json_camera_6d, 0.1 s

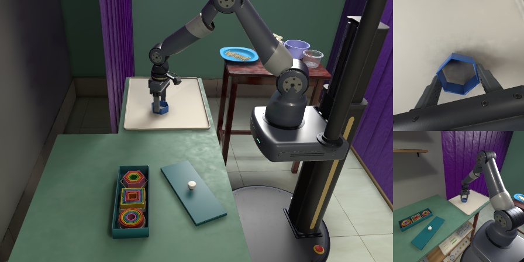R -152 -109 1434, -6 82 56, -27 53 -80, 64. Base. Camera 754, 6 -83 -56
{"arm": {"position": [-0.152, -0.109, 1.434], "rotation": [0.962, 0.196, -0.191, -0.268, 0.531, -0.804], "gripper": 0.064}, "base": [0.000, 0.000, 0.000]}

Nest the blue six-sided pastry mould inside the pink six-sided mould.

{"arm": {"position": [-0.151, -0.128, 1.420], "rotation": [0.962, 0.197, -0.190, -0.267, 0.531, -0.804], "gripper": 0.062}, "base": [0.000, 0.000, 0.000]}
